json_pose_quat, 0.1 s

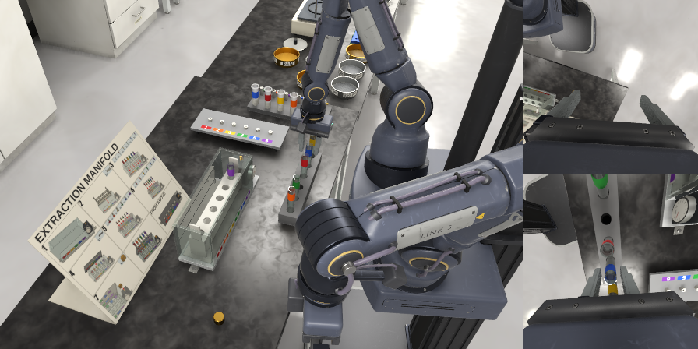R 278 -295 111, 0 0 -100, 97 -25 0, 34. L 281 449 432, 0 0 -100, 0 100 0, 110. Base. Camera 334 807 1115, 5 -70 -71, -100 -8 0
{"right": {"position": [0.278, -0.295, 0.111], "rotation": [0.000, -0.792, -0.611, 0.000], "gripper": 0.034}, "left": {"position": [0.281, 0.449, 0.432], "rotation": [0.001, 0.000, -1.000, 0.000], "gripper": 0.110}, "base": [0.000, 0.000, 0.000]}

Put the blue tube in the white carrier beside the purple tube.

{"right": {"rotation": [-0.001, -0.792, -0.611, -0.002], "gripper": 0.000}}
